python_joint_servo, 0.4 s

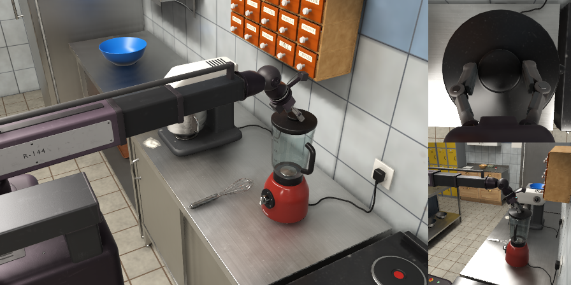R joints 87 139 174 0 -53 0, 101 -909 399, 3 -61 -80, -100 -6 0, 51. Torso joints 955. Camera -845 -122 1074, 74 -39 -54, -47 -88 0
arm.servo_j([1.515, 0.139, 0.174, 0.001, -0.919, -0.004])
arm.gripper.move(0.051)
torso.move(0.955)

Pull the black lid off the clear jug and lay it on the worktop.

arm.servo_j([1.510, 0.133, 0.167, -0.003, -0.918, 0.002])
arm.gripper.move(0.042)
